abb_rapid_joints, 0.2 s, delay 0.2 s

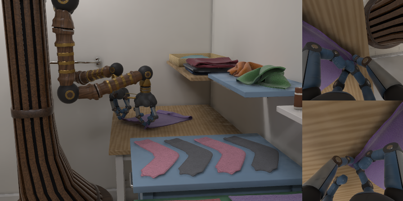R joints 11 -7 -17 113 2 -105 -16, 478 -160 777, 1 8 -100, 92 39 4, 2, tips 0 -7 177, 34 0 132, 1 15 180, -34 0 133. L joints -77 -19 34 120 11 -98 70, 378 38 777, 6 -8 -99, -92 -38 -3, 2, tips 0 13 183, 35 0 132, -2 -9 178, 20 0 144. Torso joints 455. Camera 46 -1943 1282, 25 95 -20, 97 -26 -1
T_ROB_R: MoveAbsJ [10.7,-6.9,-17.5,112.8,2.3,-105.1,-15.6], vmax, fine, tool0;
T_ROB_R: g_MoveTo 2.5;
T_ROB_R: Set_thumb [0.0,-7.1,176.8];
T_ROB_R: Set_index [34.0,0.1,132.2];
T_ROB_R: Set_middle [0.6,15.0,180.1];
T_ROB_R: Set_ring [-34.1,-0.2,132.7];
T_ROB_L: MoveAbsJ [-77.4,-19.5,33.6,120.5,11.1,-97.9,70.5], vmax, fine, tool0;
T_ROB_L: g_MoveTo 2.4;
T_ROB_L: Set_thumb [0.0,12.7,182.7];
T_ROB_L: Set_index [34.8,-0.4,131.9];
T_ROB_L: Set_middle [-1.9,-9.3,177.6];
T_ROB_L: Set_ring [19.7,0.3,143.6];
Set_torso [454.9];

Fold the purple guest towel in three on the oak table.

T_ROB_R: MoveAbsJ [11.4,-8.6,-16.5,113.1,2.9,-104.3,-15.9], vmax, fine, tool0;
T_ROB_R: g_MoveTo 0.0;
T_ROB_R: Set_thumb [0.0,-2.9,174.5];
T_ROB_R: Set_index [34.4,0.2,132.2];
T_ROB_R: Set_middle [0.3,5.8,175.5];
T_ROB_R: Set_ring [-34.4,-0.2,132.8];
T_ROB_L: MoveAbsJ [-77.7,-19.9,32.4,120.4,11.1,-97.4,70.5], vmax, fine, tool0;
T_ROB_L: g_MoveTo 0.0;
T_ROB_L: Set_thumb [0.0,8.1,180.5];
T_ROB_L: Set_index [34.0,-0.4,132.4];
T_ROB_L: Set_middle [0.2,-5.7,175.9];
T_ROB_L: Set_ring [20.6,0.3,142.6];
